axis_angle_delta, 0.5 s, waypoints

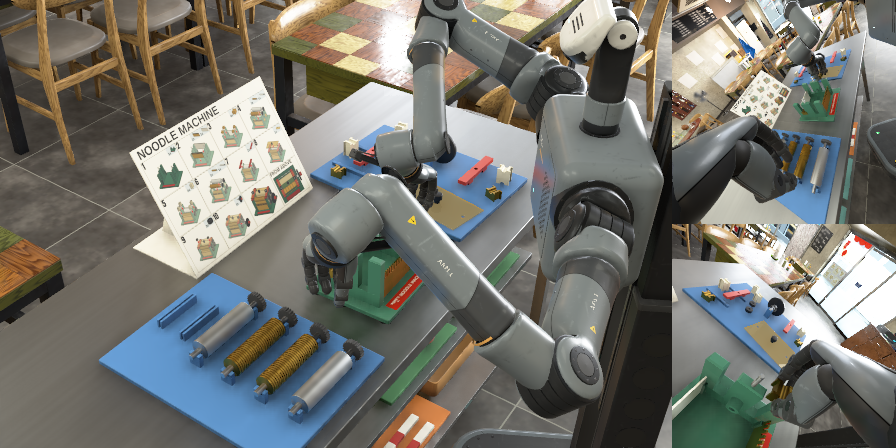R 366 -142 158, 1 -1 -100, -46 -89 0, 19, tips 16 28 124, 25 63 125, 6 64 124, -14 58 121. L 468 359 345, -1 0 -100, -34 94 0, 15, tips 17 -31 123, 25 -62 125, 6 -63 124, -14 -63 121. Base. Camera 374 1322 1172, 8 -80 -59, -100 -10 0

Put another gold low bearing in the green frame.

right position: 0.4 0.1 -1.7; rotation: -0.52 -0.63 -0.58 2.6; gripper: 0.5; thumb: 0.2 1.3 -0.3; index: -0.1 -0.8 -0.2; middle: 0.0 -0.5 -0.1; ring: -0.1 0.1 0.0
left position: 0.0 -0.1 0.0; gripper: 1.6; thumb: 0.0 0.1 0.0; index: 0.0 0.0 0.0; middle: 0.0 0.0 0.0; ring: 0.0 0.0 0.0
base: 0.0 0.0 0.0
